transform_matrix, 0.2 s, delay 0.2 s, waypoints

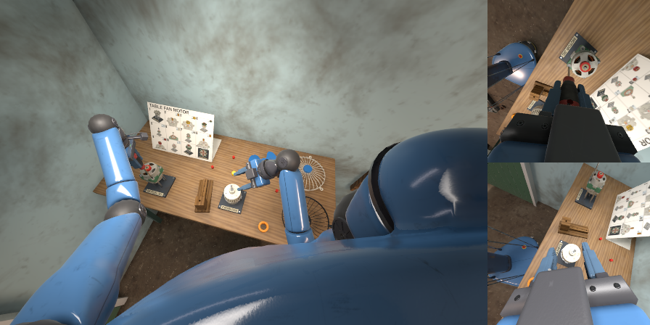R 393 -119 1126, 29 63 -72, 95 -9 30, 50. L 648 265 1100, -1 0 -100, 99 -15 -1, 31. Base. Camera 95 -24 1752, 50 -19 -84, -35 -94 0
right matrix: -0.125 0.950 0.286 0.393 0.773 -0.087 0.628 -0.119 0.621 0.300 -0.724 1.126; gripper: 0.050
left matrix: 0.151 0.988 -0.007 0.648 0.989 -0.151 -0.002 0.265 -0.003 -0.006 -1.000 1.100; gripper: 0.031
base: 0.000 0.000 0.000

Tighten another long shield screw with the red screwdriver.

right matrix: -0.118 0.950 0.288 0.392 0.774 -0.093 0.626 -0.119 0.622 0.297 -0.724 1.126
left matrix: -0.622 0.783 -0.001 0.648 0.783 0.622 -0.001 0.265 0.000 -0.002 -1.000 1.099; gripper: 0.000
